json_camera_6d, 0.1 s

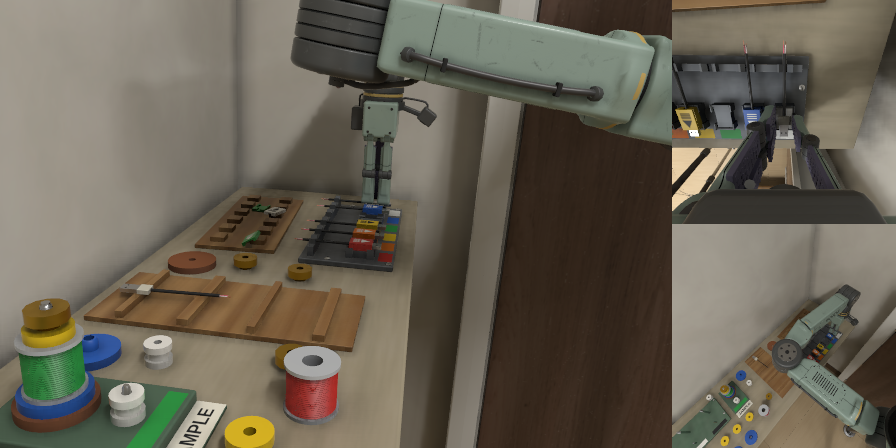R 67 -55 940, -4 95 31, 15 -30 94, 20. Base. Camera 276, 4 -95 -30
{"arm": {"position": [0.067, -0.055, 0.940], "rotation": [-0.988, -0.087, 0.130, 0.150, -0.296, 0.943], "gripper": 0.020}, "base": [0.000, 0.000, 0.000]}

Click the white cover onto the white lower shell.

{"arm": {"position": [0.052, -0.067, 0.931], "rotation": [-0.999, -0.050, 0.011, 0.026, -0.305, 0.952], "gripper": 0.026}, "base": [0.000, 0.000, 0.000]}
